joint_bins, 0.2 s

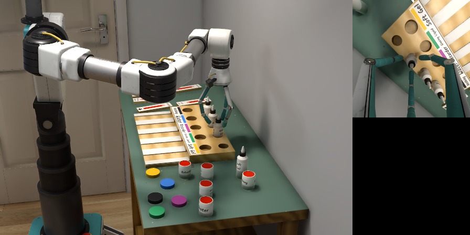R joints 88 34 -84 102 86 -94 -47, 601 -103 93, 0 0 -100, -42 91 0, 51, tips 0 -32 199, 27 16 199, -27 16 199. Torso joints 326. Base. Camera 316 -1632 842, 8 90 -43, 100 -9 -1

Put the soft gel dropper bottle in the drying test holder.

138 136 131 127 138 122 108 76 128 128 129 128 128 128 128 128 128 128 128 128 128
